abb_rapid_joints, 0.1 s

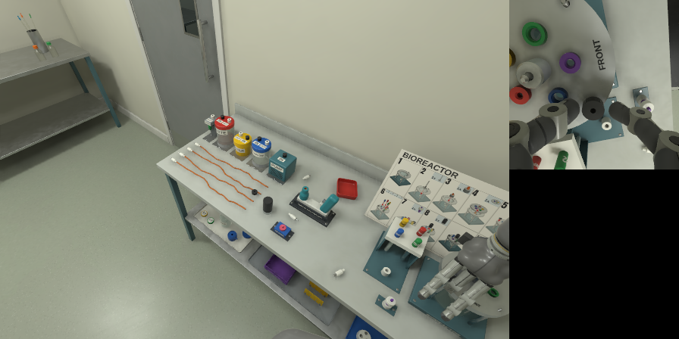R joints 74 29 44 119 -43 50 -165, 428 -279 177, 0 0 -100, -77 64 0, 33, tips 0 -29 175, 30 121 160, 0 27 178, -30 125 157. Torso joints 788. Base. Camera 17 179 879, 67 20 -71, 28 -96 0
MoveAbsJ [74.4,29.2,44.0,118.9,-43.1,50.2,-165.2], vmax, fine, tool0;
g_MoveTo 32.6;
Set_thumb [0.0,-28.7,175.1];
Set_index [30.3,121.1,160.2];
Set_middle [0.0,27.2,177.6];
Set_ring [-30.3,125.3,156.5];
Set_torso [787.6];
Set_base [0.0,0.0,0.0];

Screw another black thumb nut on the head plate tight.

MoveAbsJ [77.9,31.6,48.6,118.6,-47.8,52.2,-171.5], vmax, fine, tool0;
g_MoveTo 33.9;
Set_thumb [0.0,-30.0,175.4];
Set_index [30.3,125.4,156.0];
Set_middle [0.0,26.9,177.5];
Set_ring [-30.3,125.2,156.6];
Set_torso [786.4];
